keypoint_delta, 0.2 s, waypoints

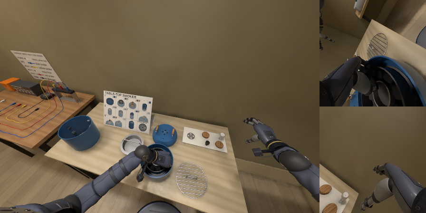R 481 500 342, 6 82 57, 8 -58 81, 96, tips 15 -12 123, 21 106 124, 4 106 125, -13 107 122, -28 104 102. L 29 691 250, 8 93 36, -96 -2 27, 19, tips 17 -24 124, 17 -72 125, 6 -44 68, -10 -40 60, -21 -40 55. Base. Head 6 43. Camera 761, 0 68 74, 100 0 0

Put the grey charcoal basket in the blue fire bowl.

R500500500t500500500 L501494500514502492486501499t503462483i504541482m500500497r500499497l500500499 B500500500
